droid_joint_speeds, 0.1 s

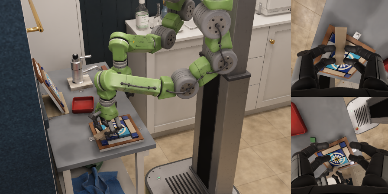R joints -30 -41 85 68 122 146 -3, 366 -31 119, 0 0 -100, -91 41 0, 46, tips 18 -31 131, 18 31 131, -18 31 131, -18 -31 130. L joints -9 -18 61 63 138 129 -99, 479 115 56, 4 -8 -100, 45 -89 9, 19, tips 18 18 130, 18 -16 130, -18 -17 130, -18 18 130. Torso joints 729. Base. Camera 771 1377 1049, -29 -79 -54, -94 35 -1

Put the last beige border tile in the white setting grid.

[0.00, 0.01, 0.00, -0.01, 0.00, 0.00, 0.00, 0.64, 0.000, 0.000, 0.000, 0.000, 0.000, 0.000, 0.000, 0.000, 0.000, 0.000, 0.000, 0.000, 0.14, -0.78, 0.37, 0.30, 0.00, 0.02, -1.37, 0.97, 0.000, 0.000, -0.011, 0.000, 0.010, -0.010, 0.000, 0.010, -0.010, 0.000, -0.010, -0.010, 0.000, 0.000, 0.000, 0.00]
